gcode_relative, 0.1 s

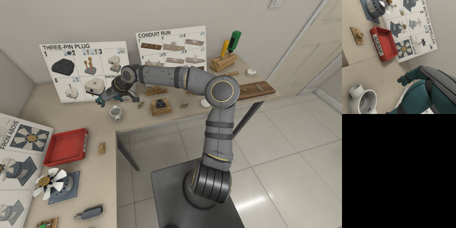R 484 294 117, 38 15 -91, -14 99 10, 75, tips 13 -5 104, 17 81 106, 3 84 105. Base. Head -16 53. Camera 11 139 577, 58 -16 -80, -27 -96 0

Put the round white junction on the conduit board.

G91 G1 X1.2 Y0.7 Z-11.1 A0.0 B0.0 C0.0 S75.1
